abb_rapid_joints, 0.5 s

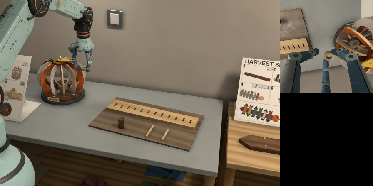R joints 8 40 70 1 64 -54, 605 -85 202, 1 0 -100, 69 72 0, 35, tips 0 -31 146, 22 12 149, -20 9 150. Torso joints 307. Base. Camera -774 -700 831, 86 22 -45, 26 -97 3
MoveAbsJ [7.9,40.4,70.0,0.6,63.7,-54.1], vmax, fine, tool0;
g_MoveTo 35.3;
Set_thumb [0.0,-30.6,146.3];
Set_index [21.9,11.6,148.6];
Set_middle [-19.5,9.2,149.8];
Set_torso [307.2];
Set_base [0.0,0.0,0.0];

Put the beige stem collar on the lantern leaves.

MoveAbsJ [-1.6,43.5,55.5,-0.1,75.2,-66.0], vmax, fine, tool0;
g_MoveTo 32.5;
Set_thumb [0.0,-31.2,146.3];
Set_index [19.8,11.3,147.9];
Set_middle [-17.3,8.9,149.2];
Set_base [0.0,-0.1,0.0];
